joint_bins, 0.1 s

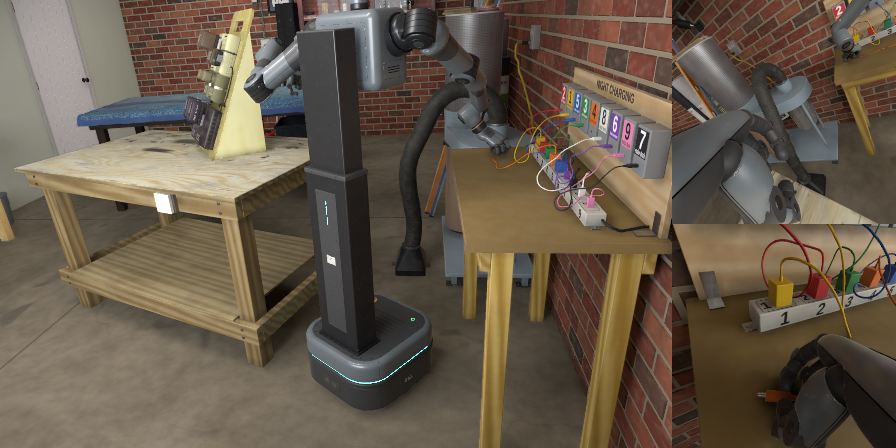R joints 60 14 -82 28 -143 68 -21, 666 -187 860, 50 0 -87, -17 -98 -9, 0, tips 17 34 107, 25 55 109, 6 44 68, -13 40 61. L joints -50 26 68 127 103 -89 -46, 179 522 1141, 9 -15 -99, -93 34 -14, 11, tips 17 -27 108, 26 -66 109, 6 -43 75, -13 -40 67. Torso joints 837. Base. Camera -1184 -1219 1438, 60 70 -39, 73 -68 -8

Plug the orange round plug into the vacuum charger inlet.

130 131 128 133 130 132 128 1 128 128 128 128 128 128 128 128 127 128 128 128 128 128 128 128 128 128 128 30 128 128 128 128 128 128 128 128 128 128 128 128 128 128 128 128
